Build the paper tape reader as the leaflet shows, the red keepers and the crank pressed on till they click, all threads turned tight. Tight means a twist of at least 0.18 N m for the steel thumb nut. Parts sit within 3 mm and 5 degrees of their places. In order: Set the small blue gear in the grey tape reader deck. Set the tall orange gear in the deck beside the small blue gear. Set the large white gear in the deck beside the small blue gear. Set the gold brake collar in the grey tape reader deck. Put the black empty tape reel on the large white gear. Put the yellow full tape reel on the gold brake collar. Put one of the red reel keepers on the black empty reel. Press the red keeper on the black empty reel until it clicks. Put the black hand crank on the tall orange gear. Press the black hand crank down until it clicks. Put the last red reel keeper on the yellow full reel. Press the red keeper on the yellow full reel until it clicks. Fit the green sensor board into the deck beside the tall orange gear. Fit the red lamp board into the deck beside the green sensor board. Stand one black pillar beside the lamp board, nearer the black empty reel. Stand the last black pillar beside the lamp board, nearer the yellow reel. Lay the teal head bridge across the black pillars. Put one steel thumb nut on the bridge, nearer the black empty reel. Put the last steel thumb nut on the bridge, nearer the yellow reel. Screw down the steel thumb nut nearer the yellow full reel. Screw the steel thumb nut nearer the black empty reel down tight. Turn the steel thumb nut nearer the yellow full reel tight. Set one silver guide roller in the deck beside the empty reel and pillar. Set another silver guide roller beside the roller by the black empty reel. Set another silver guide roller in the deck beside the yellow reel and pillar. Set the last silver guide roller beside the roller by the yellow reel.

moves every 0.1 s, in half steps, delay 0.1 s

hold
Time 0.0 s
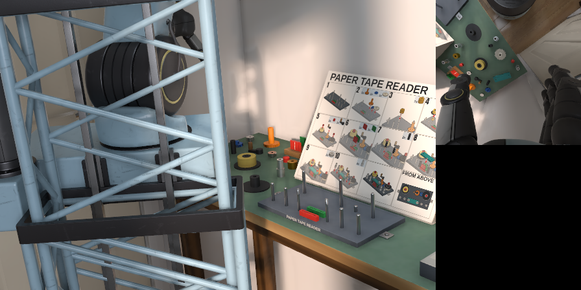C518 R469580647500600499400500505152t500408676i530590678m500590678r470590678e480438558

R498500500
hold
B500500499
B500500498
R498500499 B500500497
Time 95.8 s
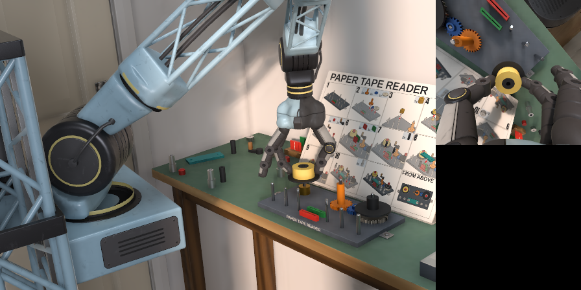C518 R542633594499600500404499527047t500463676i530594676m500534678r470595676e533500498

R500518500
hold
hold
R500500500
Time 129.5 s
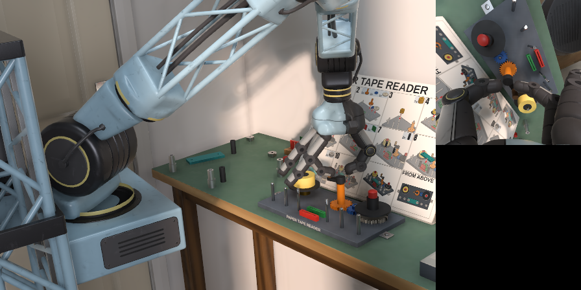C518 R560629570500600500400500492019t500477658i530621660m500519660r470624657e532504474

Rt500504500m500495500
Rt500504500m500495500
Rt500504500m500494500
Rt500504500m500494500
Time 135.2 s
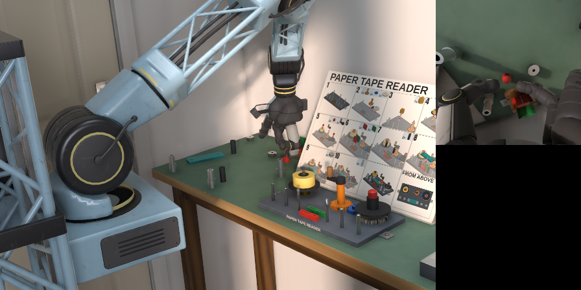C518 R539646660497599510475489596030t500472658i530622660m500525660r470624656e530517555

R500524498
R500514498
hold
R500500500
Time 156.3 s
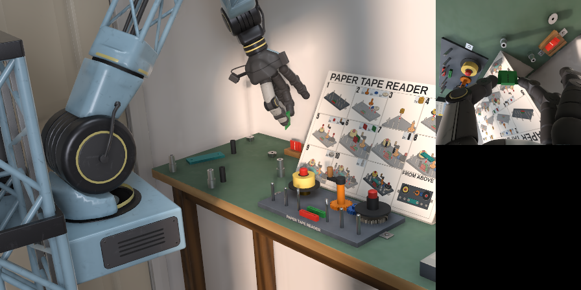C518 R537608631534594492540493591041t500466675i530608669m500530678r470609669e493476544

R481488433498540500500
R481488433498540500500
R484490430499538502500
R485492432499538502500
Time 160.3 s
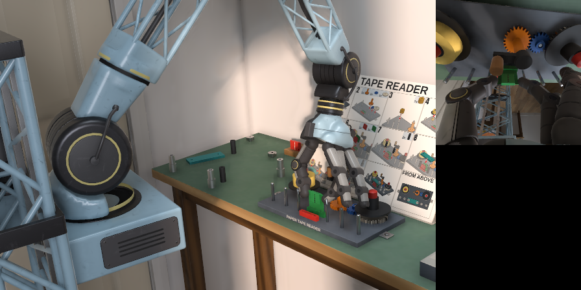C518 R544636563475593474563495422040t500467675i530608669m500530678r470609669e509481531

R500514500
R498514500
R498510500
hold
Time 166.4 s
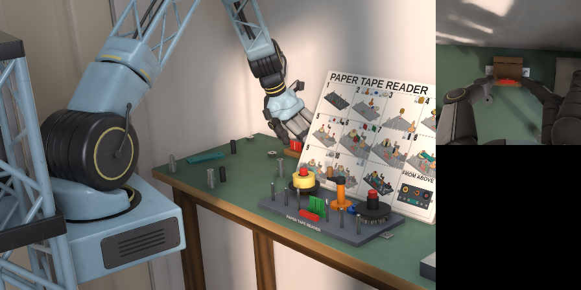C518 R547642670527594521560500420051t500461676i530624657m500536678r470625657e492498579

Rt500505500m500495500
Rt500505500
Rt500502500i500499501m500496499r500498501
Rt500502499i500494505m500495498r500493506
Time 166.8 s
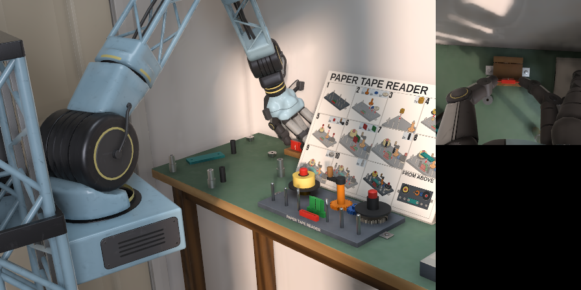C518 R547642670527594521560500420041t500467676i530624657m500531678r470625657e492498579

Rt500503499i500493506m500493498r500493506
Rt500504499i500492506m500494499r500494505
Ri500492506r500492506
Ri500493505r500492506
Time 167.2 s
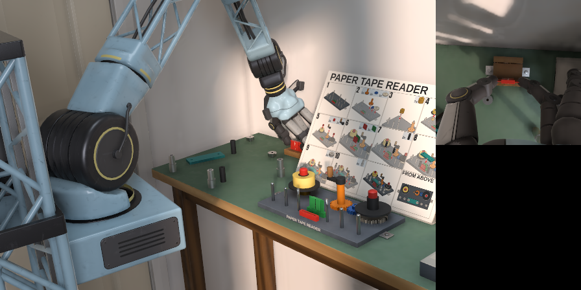C518 R547642670527594521560500420040t500466676i530617663m500530678r470617663e492498579

Ri500493505r500492505
R500496500
R498474500
R491448504
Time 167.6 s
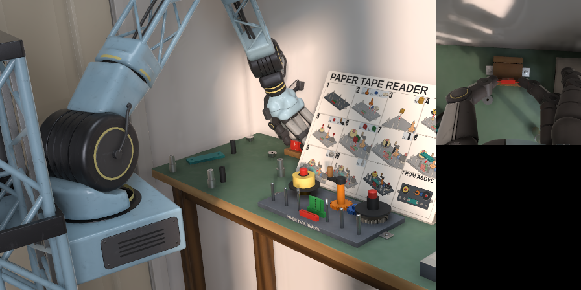C518 R547641670527594521560500420040t500466676i530610669m500530678r470608669e492498578

R466428513
R441424519e464458480
R428418510
R433416488
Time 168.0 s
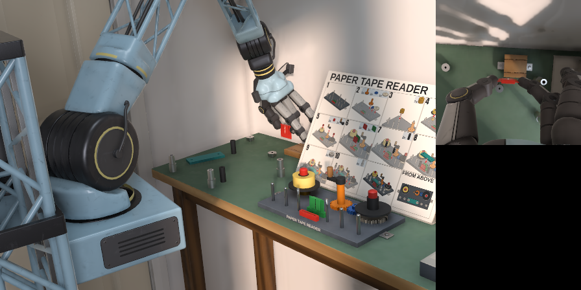C518 R538627673527594521560500420040t500466676i530609669m500530678r470608669e487491575

R445422452
R461434425
R481450400
R497466389
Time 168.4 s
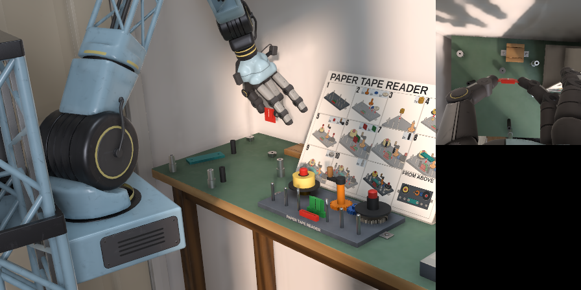C518 R528612662528594521560500420040t500466676i530609669m500530678r470608669e477478564

R508480385500500500500e485454417
R514490383
R518498382
R518502384
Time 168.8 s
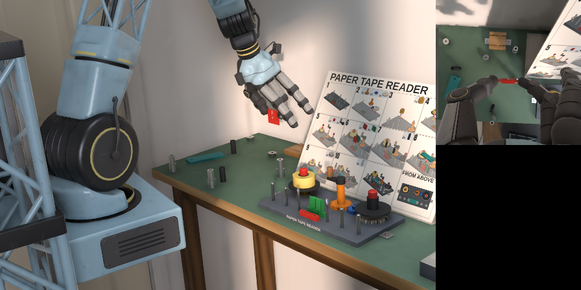C518 R530608639528593522560501420040t500466676i530609669m500530678r470608669e472468547

R521508385
R523510385
R523514387
R523516387
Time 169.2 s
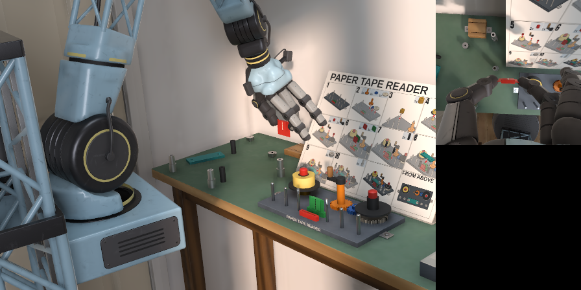C518 R534610615528593522560501420040t500466676i530609669m500530678r470608669e470463534

R523522387
R521524387
R520530390e510494456
R518532390e514498457
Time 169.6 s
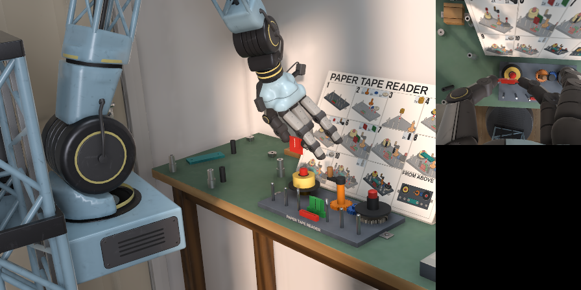C518 R538614592528594522560501420040t500466676i530609669m500530678r470608669e469460524

R516538391e519500462
R510542394e523502467
R501550399e528506479
R493556409e529510493
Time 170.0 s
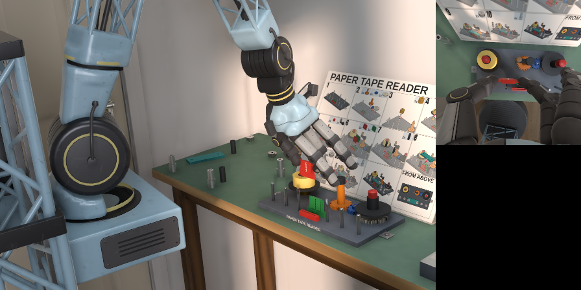C518 R541623570528594522560501420040t500466676i530609669m500530678r470608669e473460516

R486556436e528512514
R484548461500502498500e522512531
R488528485e510508531
Re500502516
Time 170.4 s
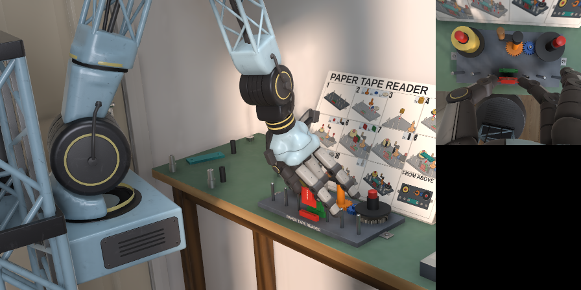C518 R538633558528593522560501420040t500466676i530609669m500530678r470608669e480462517

hold
hold
R500502500501500496500
R500504500502500491500
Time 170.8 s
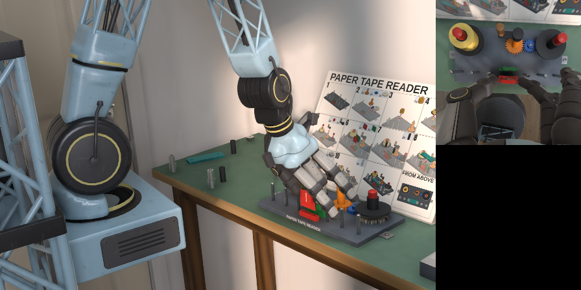C518 R538634558529593522560500420040t500466676i530609669m500530678r470608669e480463519

R500502502502500491500
R502500501502500493500
R504500499501500496500
hold
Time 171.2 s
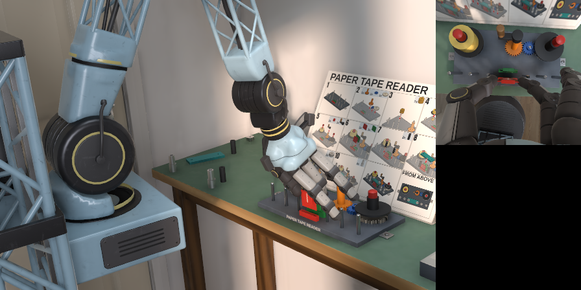C518 R539634558534591523560499420040t500466676i530609669m500530678r470608669e478463523

hold
hold
R502500501500500498500
hold
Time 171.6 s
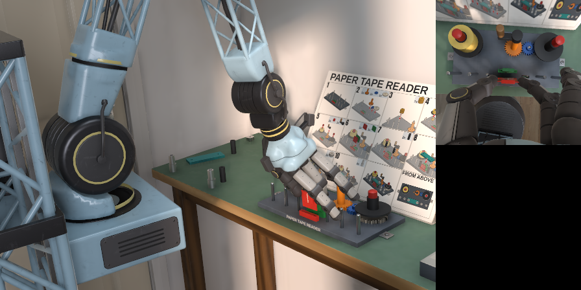C518 R539634558534591523560498420040t500466676i530609669m500530678r470608669e478463524

hold
R502498500
hold
hold
R500500502500500498500
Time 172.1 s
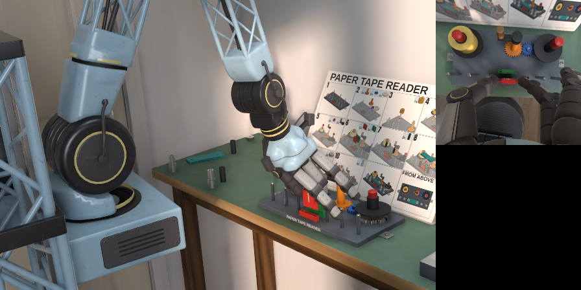C518 R539634559535591523560497420040t500467676i530609669m500530678r470608669e478463525

hold
hold
hold
R502502500500500498500
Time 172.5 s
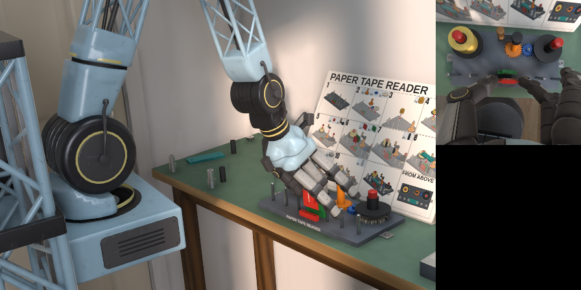C518 R539634559535591523560497420040t500467676i530609669m500531678r470608669e477463526

hold
R502500501
hold
hold
R502500501
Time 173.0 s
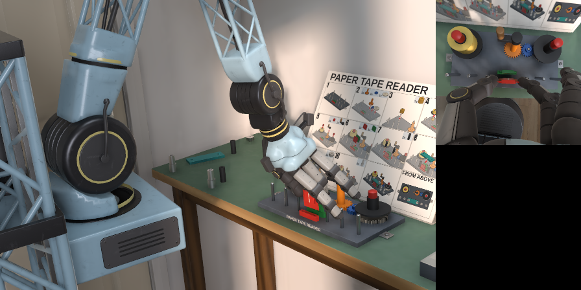C518 R539635559536591522560496420040t500467676i530609669m500530678r470608669e477463527

hold
hold
R505500503500498498500
hold
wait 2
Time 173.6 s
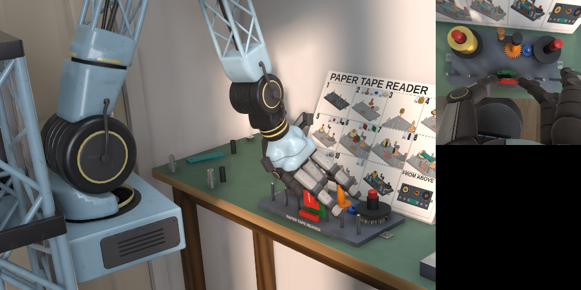C518 R539634559537590522561495421039t500467676i530609669m500530678r470608669e477463528

R505502503
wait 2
R505482505
R505466505
R504470501
R500488500
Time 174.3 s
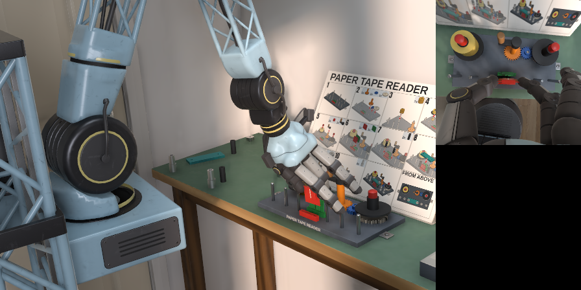C518 R540631559537590522561495421040t500467676i530609669m500530678r470608669e474462525

hold
R500500500
hold
R502500501 B499500500
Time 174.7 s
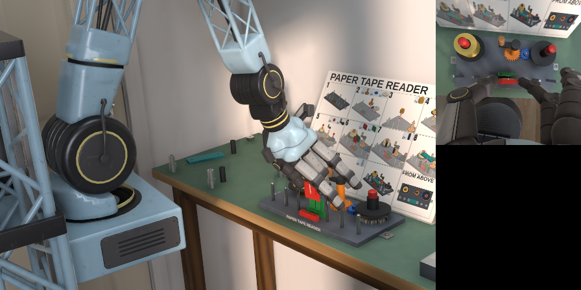C518 R540630559537590522561495421040t500467676i530609669m500530678r470608669e473461524

R507500504 B496500500
R512500507 B493500500
R517500508 B490500500
R519500510 B489500500
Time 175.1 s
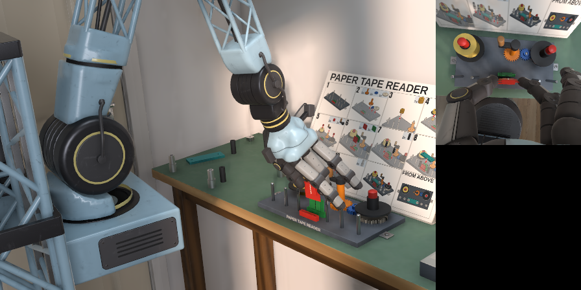C518 R540630559537590522561495421040t500467676i530609669m500530678r470608669e472461523

R524500513 B487500500
R526498514 B485500500
R526500514 B484500500
R526498514 B484500500
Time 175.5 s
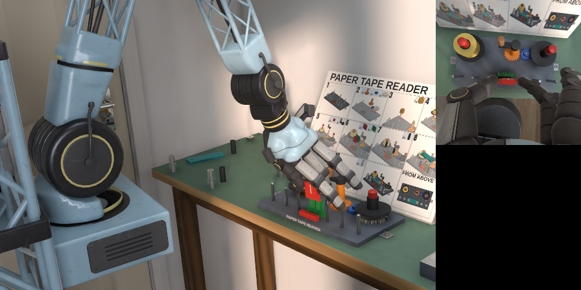C518 R540630560536590522561495421040t500467676i530609669m500530678r470608669e471462521

R526500514 B485500500
R526500514 B485500500
R523500511 B486500500
R521500511 B488500500
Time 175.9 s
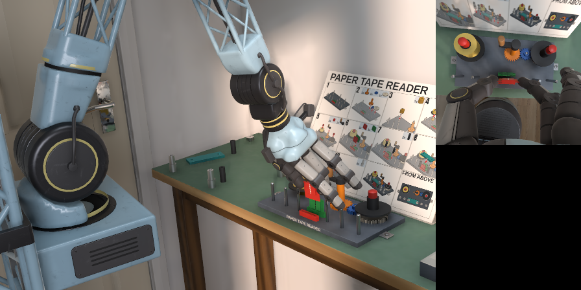C518 R540630559536590522561495421040t500467676i530609669m500530678r470608669e468464519

R517500510501500498500 B490500500
R512500507 B493500500
R507498504 B495500500
hold
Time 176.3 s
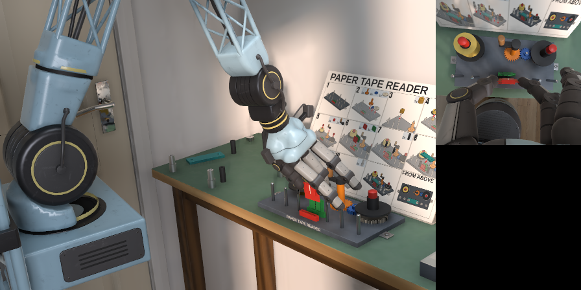C518 R540630559537590523561495421040t500467676i530609669m500530678r470608669e467465518

hold
hold
R495512497498500507500
R490524494497502513500
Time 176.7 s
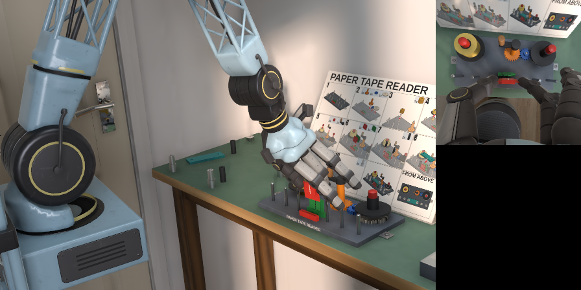C518 R540630559537590523561495421040t500467676i530609669m500530678r470608669e466465518

R494532493496502516500
R495530497497502511500
R498518500
R498506500500500502500
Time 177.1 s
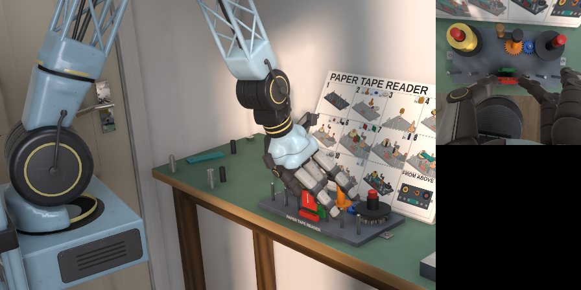C518 R539635558530593520560498420040t500467676i530609669m500530678r470608669e473467516

hold
hold
R500502500
R500504498
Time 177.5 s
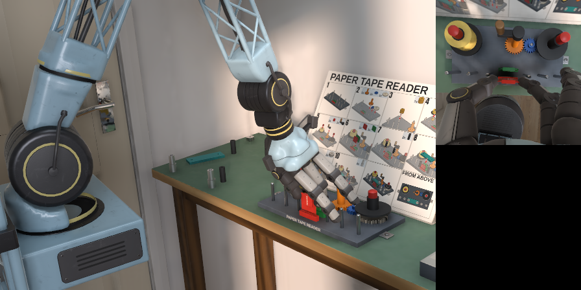C518 R538636558529593520560499420040t500467676i530609669m500530678r470608669e474468515

R500506498
R500508500
R500510500
R502510500
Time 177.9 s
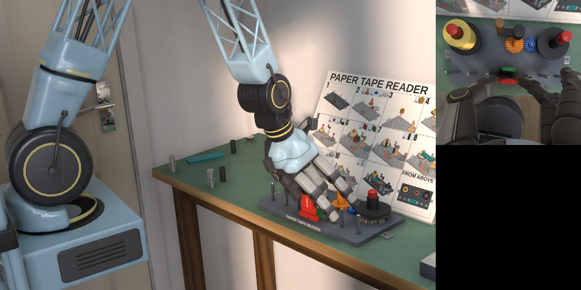C518 R538637558529593521560499420040t500467676i530609669m500530678r470608669e475468516

R500512500
R500514500
R500512500
hold
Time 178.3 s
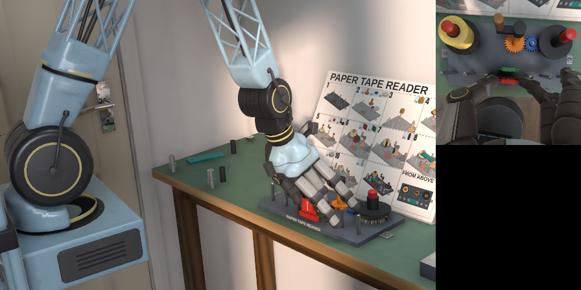C518 R538640558529593521560499420040t500467676i530609669m500530678r470608669e477470518

hold
Rt500502500i500499500m500495499
Rt500501500m500498500
Rt500499500i500501500m500501500
Ri500501500
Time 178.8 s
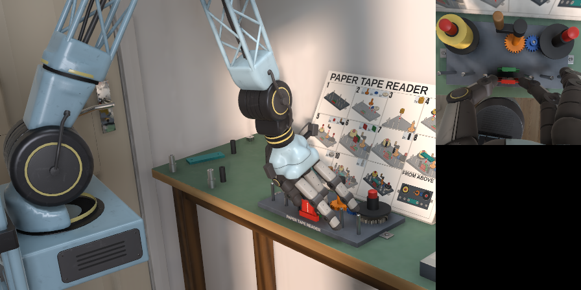C518 R538640558529593521560499420041t500466676i530608669m500531678r470608669e477470518

Rt500499500m500501500
Rt500499500m500501500
Rt500498500m500502500
Rt500497500
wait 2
Rt500497500m500501500
